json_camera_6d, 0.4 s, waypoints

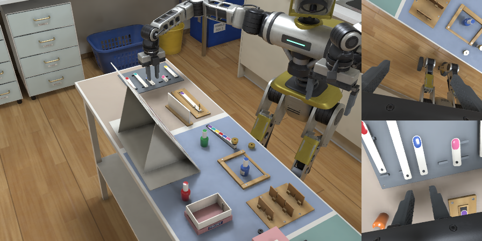R -124 -196 1720, 1 80 61, 87 -31 38, 28. L 432 -52 1133, 1 80 61, -73 -41 54, 110. Base. Camera 950, -1 -80 -61
{"right": {"position": [-0.124, -0.196, 1.720], "rotation": [-0.491, -0.522, 0.697, 0.871, -0.308, 0.383], "gripper": 0.028}, "left": {"position": [0.432, -0.052, 1.133], "rotation": [-0.679, 0.449, -0.582, -0.735, -0.407, 0.543], "gripper": 0.110}, "base": [0.000, 0.000, 0.000]}

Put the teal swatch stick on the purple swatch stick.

{"right": {"position": [-0.175, -0.207, 1.763], "rotation": [-0.492, -0.527, 0.693, 0.871, -0.306, 0.386], "gripper": 0.028}, "left": {"position": [0.432, -0.052, 1.133], "rotation": [-0.679, 0.449, -0.581, -0.734, -0.406, 0.544], "gripper": 0.110}, "base": [0.000, 0.000, 0.000]}
